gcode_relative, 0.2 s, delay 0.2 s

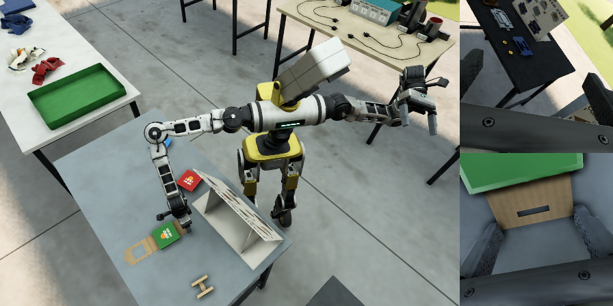R 259 -481 13, -1 3 -100, -91 -41 0, 79. L 309 359 557, 91 -29 -29, -18 -92 36, 110. Base. Camera 838 -361 1256, -60 10 -79, 17 99 0

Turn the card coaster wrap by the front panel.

T1 G91 G1 X-25.8 Y-16.1 Z-0.1 A0.0 B0.0 C-4.7 S74.0
